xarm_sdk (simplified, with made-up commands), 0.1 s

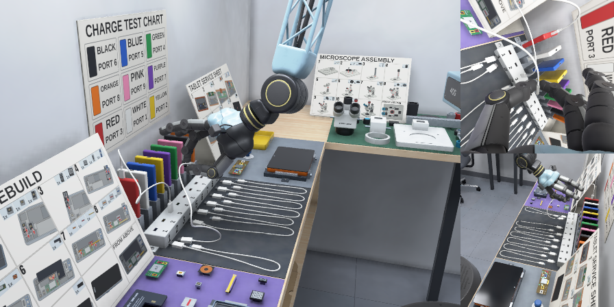R 803 101 178, 75 -13 -65, 51 -52 69, 0, tips 0 -12 174, 30 95 176, 0 11 177, -30 95 177. Base. Camera 640 1054 574, 7 -93 -36, -100 -8 1
arm.set_servo_cartesian([802.8, 101.1, 177.5, 133.4, -19.0, 63.1])
arm.set_gripper_position(0)
arm.move_thumb(0.0, -11.8, 174.0)
arm.move_index(30.3, 94.7, 176.4)
arm.move_middle(0.0, 11.2, 176.6)
arm.move_ring(-30.3, 95.0, 176.5)
base.move(0.0, 0.0, 0.0)

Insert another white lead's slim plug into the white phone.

arm.set_servo_cartesian([810.3, 106.7, 186.8, 133.3, -26.4, 55.2])
arm.move_thumb(0.0, 7.8, 164.0)
arm.move_index(30.3, 95.6, 176.2)
arm.move_middle(0.0, -22.6, 156.6)
arm.move_ring(-30.3, 95.7, 176.0)
